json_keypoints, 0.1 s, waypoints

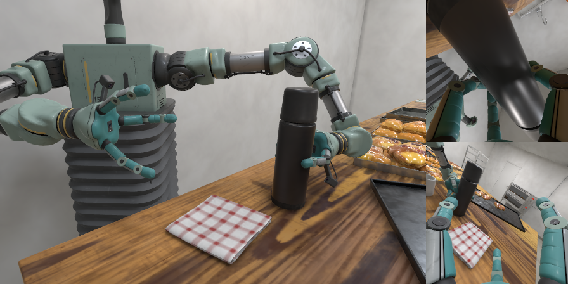R 468 231 203, 16 99 0, 99 -16 0, 142, tips 0 -82 147, 71 41 147, -71 41 147. L 350 499 114, 50 -86 0, 86 50 0, 55, tips 0 64 146, 10 -18 141, -11 -18 141. Camera 930 357 322, -95 -4 -30, -4 100 0
{"right": {"points": [449.5, 112.9, 202.9, 388.2, 244.1, 202.5, 548.3, 218.8, 202.9], "thumb": [0.0, -81.9, 146.6], "index": [70.8, 40.8, 146.7], "middle": [-70.7, 40.8, 146.7]}, "left": {"points": [289.9, 602.3, 114.2, 382.6, 517.6, 114.2, 318.2, 479.9, 114.5], "thumb": [0.0, 64.3, 146.0], "index": [10.1, -18.2, 141.2], "middle": [-10.6, -17.8, 141.3]}}

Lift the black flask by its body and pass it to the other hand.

{"right": {"points": [450.4, 113.1, 203.0, 388.1, 243.9, 202.5, 548.4, 219.7, 202.6], "thumb": [0.0, -81.8, 146.7], "index": [70.7, 40.8, 146.8]}, "left": {"points": [289.0, 601.9, 144.6, 375.1, 513.5, 144.4, 325.6, 484.1, 144.3], "thumb": [0.0, 25.4, 141.3], "index": [-3.4, 7.2, 128.1], "middle": [2.9, 7.6, 128.5]}}
